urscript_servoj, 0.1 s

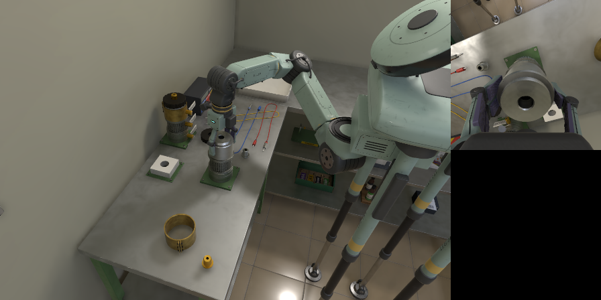R joints 54 114 -69 113 -60 98 85, 617 67 156, 0 0 -100, 34 94 0, 84. Torso joints 617. Base. Camera 367 806 822, 23 -71 -66, -95 -32 3
servoj([0.9407, 1.9861, -1.2056, 1.9668, -1.0390, 1.7170, 1.4895])
rq_move(77)
set_torso([0.617])
set_base([0.000, 0.000, 0.0000])

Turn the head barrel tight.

servoj([0.9508, 2.0022, -1.2144, 1.9671, -1.0295, 1.6998, 1.9919])
rq_move(97)
set_base([0.000, 0.000, -0.0001])
